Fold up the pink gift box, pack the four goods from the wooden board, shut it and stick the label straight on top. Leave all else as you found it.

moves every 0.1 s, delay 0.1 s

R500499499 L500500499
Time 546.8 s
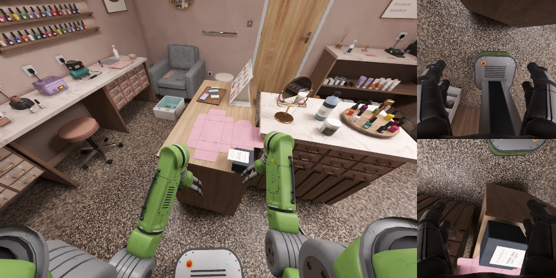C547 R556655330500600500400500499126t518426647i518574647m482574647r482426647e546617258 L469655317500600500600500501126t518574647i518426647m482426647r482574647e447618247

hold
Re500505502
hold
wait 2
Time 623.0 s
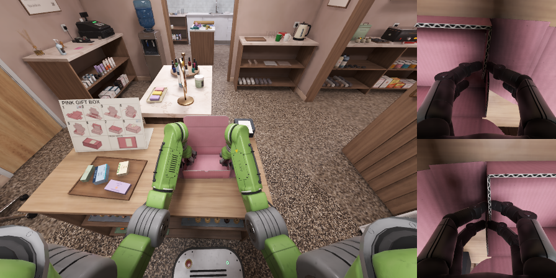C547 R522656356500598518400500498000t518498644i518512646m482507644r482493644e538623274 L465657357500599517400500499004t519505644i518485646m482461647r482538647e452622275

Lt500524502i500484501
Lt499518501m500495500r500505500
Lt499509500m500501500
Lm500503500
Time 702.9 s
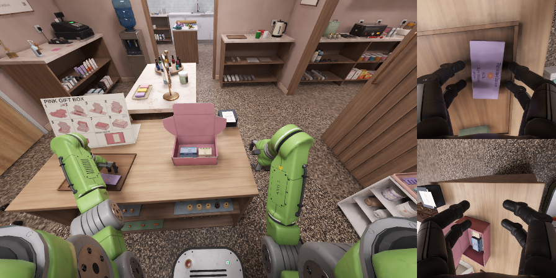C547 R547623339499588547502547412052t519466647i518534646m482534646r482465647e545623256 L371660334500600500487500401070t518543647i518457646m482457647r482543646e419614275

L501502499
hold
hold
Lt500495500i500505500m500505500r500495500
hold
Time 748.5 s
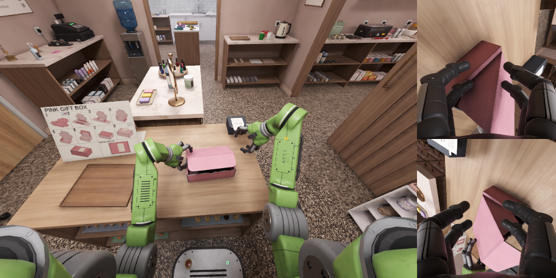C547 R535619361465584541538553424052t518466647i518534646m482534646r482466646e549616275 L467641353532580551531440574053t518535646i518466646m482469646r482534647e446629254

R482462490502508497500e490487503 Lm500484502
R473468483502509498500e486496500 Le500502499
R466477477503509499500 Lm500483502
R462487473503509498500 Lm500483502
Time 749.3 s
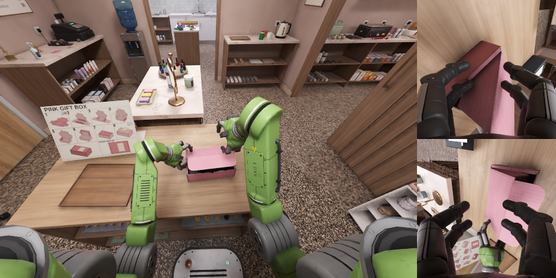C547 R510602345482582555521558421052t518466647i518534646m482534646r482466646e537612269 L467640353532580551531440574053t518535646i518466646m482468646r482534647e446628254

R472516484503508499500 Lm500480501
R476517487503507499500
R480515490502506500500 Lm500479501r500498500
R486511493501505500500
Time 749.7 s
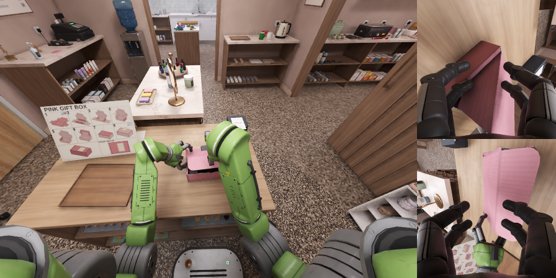C547 R499608338490579560512561422052t518466647i518534646m482534646r482466646e532619262 L467640353532580551531440574053t518535646i518466646m482468646r482534646e446628254

R492507496
R496503498500501500500 Lm500478501r500498500
R499501499
Lm500477501
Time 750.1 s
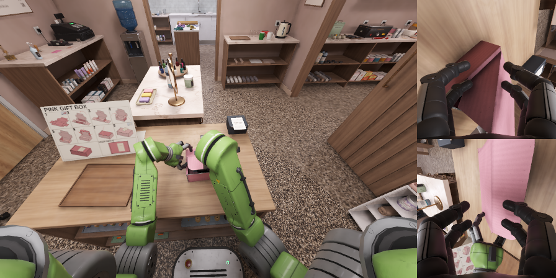C547 R495611337493579561509562422052t518466647i518534646m482534646r482466646e531621261 L467640353532580551531440574053t518535646i518466646m482468646r482535646e446628254

hold
R500503500499500500500
R500513501496500499500 Lm500476501
R500521502493500499500
R500520503492500499500 Lm500475501
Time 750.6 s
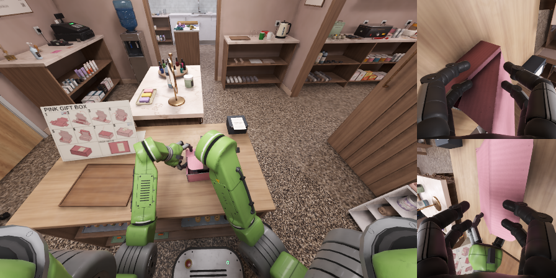C547 R495614337493580559509559420052t518466647i518534646m482534646r482466646e531621261 L467640353532580551531440574053t518535646i518466646m482467646r482535646e446628254

R500515504493500499500
R500514505493500499500
R499515507492500499500 Lm500475500
R499517511490500499500e498488510 Lm500474500e500503497
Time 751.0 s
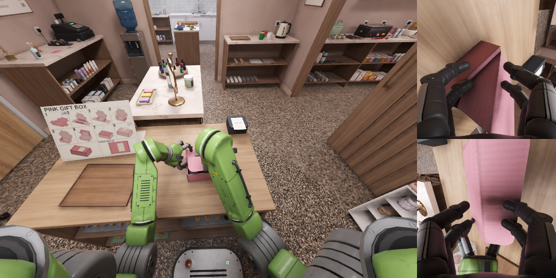C547 R495622339494587549510550414052t518466647i518534646m482534646r482466646e531621263 L467640353532580551531440574053t518535646i518466646m482467647r482534647e446628254

R498518514490500499500e498487512 Lr500499500e500504498
R499516514494500499500m500500501 Lr500501500
R499515511 Lm500474500
R500513505
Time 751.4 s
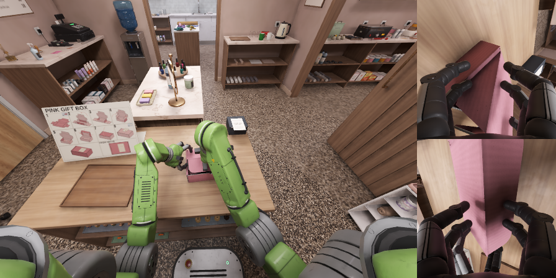C547 R495630344496593537511537408054t518466647i518536646m482536646r482466646e530618268 L467641353532580551531440574053t518535646i518466646m482467646r482533646e446630254

R500513500i500498501m500497500 Lm500473500
R501514498
R501514497i500497500m500496500
R500513498
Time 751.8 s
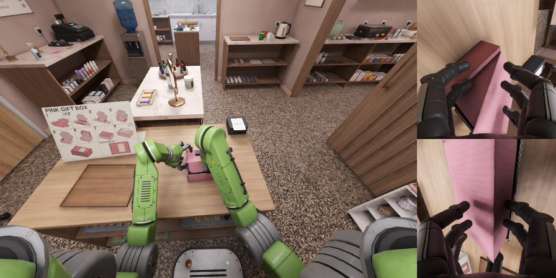C547 R495636345496593537511537408055t518466647i518536647m482537647r482466646e530622268 L467641353532580551531440574053t518535646i518466646m482467647r482534646e446630255

R500512499i500496500m500495500
R500510500 Lm500472499
R500509500
R501505500m500495500
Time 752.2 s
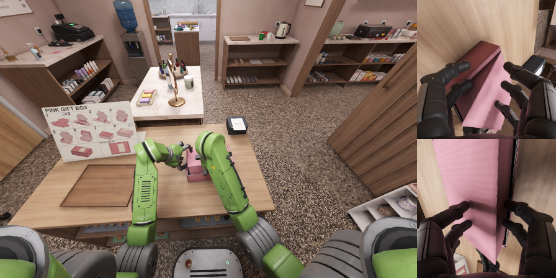C547 R495641344496593537511537408054t518466647i518535647m482536647r482466646e531625266 L467641353532580551531440574053t518535646i518466646m482466646r482534646e446630255

Ri500496500
R500501501
Rt501500500m500495499
R500500501499500500500
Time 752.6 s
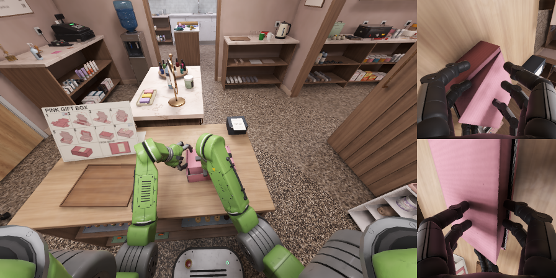C547 R495642343496593537511537408053t518465647i518535647m482535647r482466646e531626266 L467641353532580551531440574053t518535646i518466646m482466646r482534646e446630255

R500498499495500500500 Lm500473500
R501497498491500499500
R501497498489500499500
R500497497488500499500t500503500i500496499r500503500
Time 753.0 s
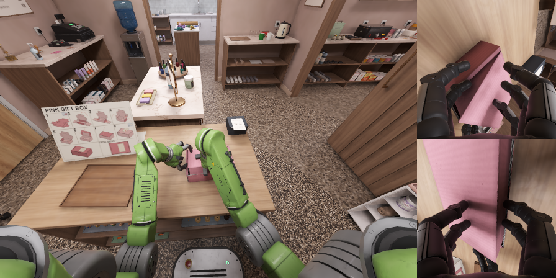C547 R495641342497596528512528405054t519464647i518534647m482534647r482463647e531622268 L467641353532580551531440574053t518535646i518466646m482465646r482534646e446630255

R500500497488500498500t500507499i500494499m500494499r500510499
R501504497488500498500i500493499m500493499r500511499 Lm500473500
R501505498489500499500t500507499i500494499
R500505499488500499500
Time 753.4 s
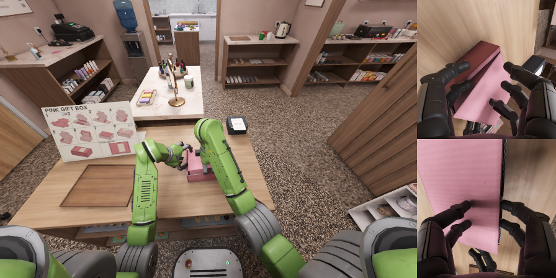C547 R495642341499599511512511401044t519469646i518529646m482529646r482465646e529614273 L467641353532580551531440574053t518535646i518466646m482465646r482534646e446630255

R500510500484500498500t500501500i500498500m500498500r500507500
R500512501484500498500i500499500m500499500r500506500
R500507501491500499500t500495501i500507501m500507501r500497501
R500501499497500499500
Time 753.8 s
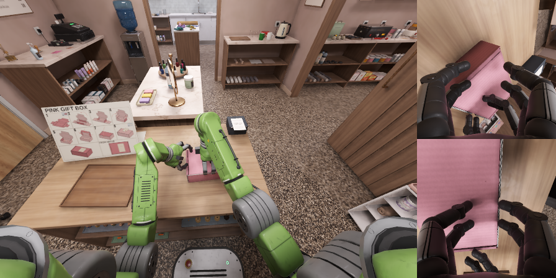C547 R495645341501600491512491401040t519471646i518527646m482527646r482470646e527605280 L467641353532580551531440574053t518535646i518466646m482465646r482534646e446630254

Rt500495501r500494501
Rt499496500i500503500r500494500
R500499500 Lt500496500i500504500m500493502r500496500
R500496500t500498500r500495500 Lt500495500i500505500m500502501r500495500
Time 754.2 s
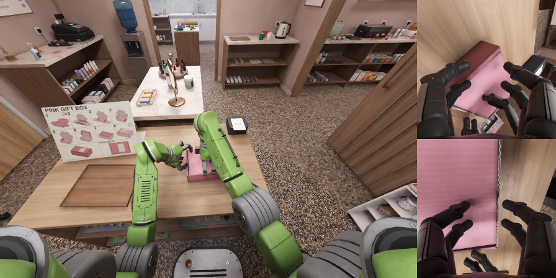C547 R495645341501599490512490401052t518466647i518534647m482534647r482466646e527604281 L467641353532580551531440574053t518534646i518466646m482465646r482534646e446630255

R500489501r500497500 Lt500495500m500504500
R500481503501500500500t500501500r500501500 Lt500495500i500505500m500504500r500495500
R501475508503500500500t500501500r500502500 Lm500504501
R500471518507500501500 Lt500496499i500505499m500503500r500494499
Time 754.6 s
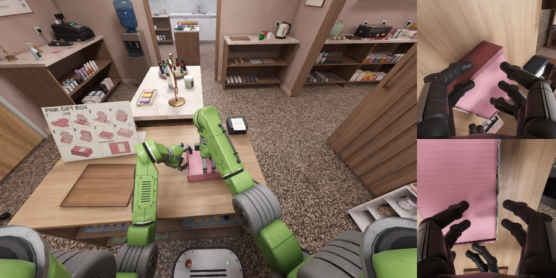C547 R495639342502600491512491401053t518465647i518534647m482534647r482463646e527599281 L467642352532580550532441574041t518528646i518472646m482472645r482528647e446630254

R499469530511501501500r500502500 Lt500492498i500512497m500510498r500488497
R499471541515501500500 Lt500500501i500500501m500499501r500500501
R501471544517502500500e494499519 Lt500502501i500497501r500503501
R506470538519502501500e499498509
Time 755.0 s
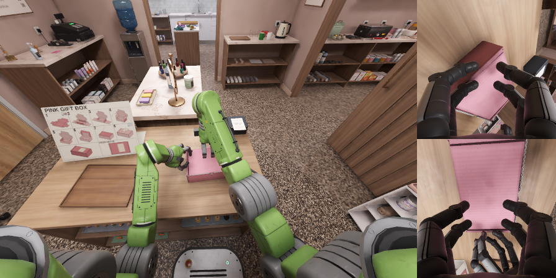C547 R495627357501600508511508401053t518465647i518534647m482534647r482465647e524595287 L467643352532580551532441574031t518524646i518478646m482478645r482522646e446630253

R513468527520502501500e504505500 Lm500496501e500501501
R521466510520502501500 Lm500495501
R528464497519501501500 L500498499
R532463490519501502500 L499495498m500494501
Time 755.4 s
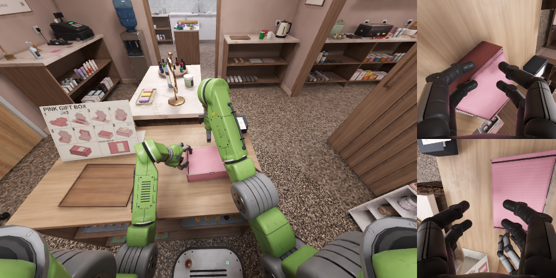C547 R501611367500594535507535407053t518465647i518534647m482534647r482466647e526595287 L467641352532580551531440574037t518526647i518474646m482476646r482526647e446629253

R534463487519502501500 L499490498m500495501
R534464486518502501500 L499483499m500499500
R535464486518501501500 L504479500502499500500m500501500
R534465486518501501500 L517481502503497500500m500502500
